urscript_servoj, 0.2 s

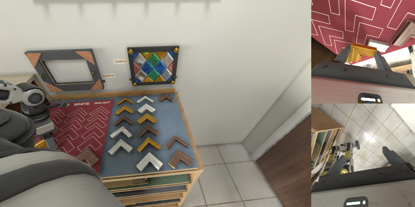R joints 29 110 -7 124 -62 98 -150, 273 -374 360, 0 0 -100, 0 -100 0, 110. L joints 57 120 -101 114 87 -61 -10, 95 540 89, -24 1 -97, -7 -100 1, 71. Torso joints 426. Base. Head 35 43. Camera 108 48 544, 60 42 -68, 57 -82 0
servoj([0.5045, 1.9223, -0.1151, 2.1724, -1.0782, 1.7177, -2.6135]) # right
rq_move(0) # right
servoj([0.9882, 2.0881, -1.7600, 1.9843, 1.5198, -1.0598, -0.1714]) # left
rq_move(91) # left
set_torso([0.426])
set_base([0.000, 0.000, 0.0000])
set_head([0.6115, 0.7491])

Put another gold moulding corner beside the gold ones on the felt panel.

servoj([0.5031, 1.9225, -0.1147, 2.1723, -1.0787, 1.7174, -2.6133]) # right
servoj([0.9887, 2.0916, -1.7984, 1.8249, 1.5977, -1.0223, -0.3615]) # left
rq_move(114) # left
set_base([0.000, 0.000, -0.0002])
